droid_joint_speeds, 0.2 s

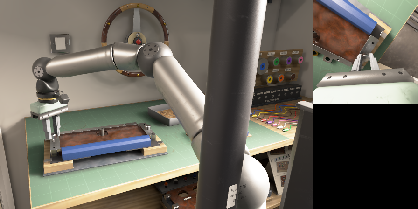R joints 0 56 57 69 -45 77 -158, 600 301 937, 0 0 -100, -53 85 0, 23. Torso joints 467. Base. Camera -287 352 1333, 84 -43 -32, -44 -90 2

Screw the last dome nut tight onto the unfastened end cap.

[0.00, 0.00, -0.01, 0.00, 0.00, -0.01, 0.00, 1.00, 0.000, 0.000, 0.000, 0.00]
